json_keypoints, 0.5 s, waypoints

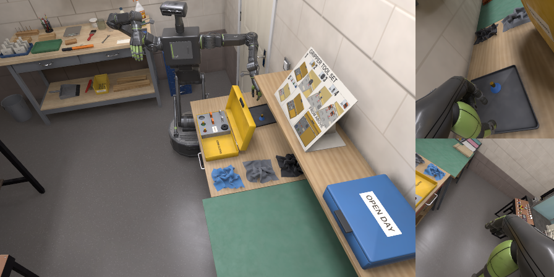R 405 -212 505, 0 0 -100, 100 0 0, 96, tips 15 -12 123, 21 106 124, 4 106 125, -13 107 122, -28 104 102. L 418 541 122, 6 -10 -99, -84 -54 0, 19, tips 15 -23 124, 16 -71 125, 6 -43 74, -10 -40 66, -21 -39 60. Base. Camera 2005 266 1397, -68 -4 -73, 0 100 -6
{"right": {"points": [405.6, -211.7, 625.3, 347.4, -211.8, 505.4, 463.4, -211.7, 505.2], "thumb": [15.0, -12.0, 123.1], "index": [21.1, 105.6, 124.2], "middle": [4.0, 106.3, 125.3], "ring": [-12.5, 106.7, 121.6], "little": [-28.1, 104.4, 102.2]}, "left": {"points": [411.3, 552.3, 240.8, 402.0, 530.1, 121.7, 434.9, 551.0, 121.6], "thumb": [15.4, -23.0, 124.0], "index": [15.5, -70.7, 125.4], "middle": [6.0, -43.4, 74.1], "ring": [-9.8, -40.0, 65.7], "little": [-21.2, -38.7, 59.7]}, "base": [0.0, 0.0, 0.000]}

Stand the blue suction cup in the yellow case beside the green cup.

{"right": {"points": [406.2, -211.9, 625.1, 347.8, -211.9, 505.3, 463.8, -211.8, 504.9]}, "left": {"points": [480.0, 593.4, 214.0, 475.8, 568.8, 95.0, 506.3, 593.1, 95.3], "thumb": [15.4, -23.1, 124.0], "index": [15.2, -70.8, 125.1], "middle": [5.9, -43.5, 74.3], "ring": [-9.9, -40.0, 65.3], "little": [-21.0, -38.7, 59.2]}}
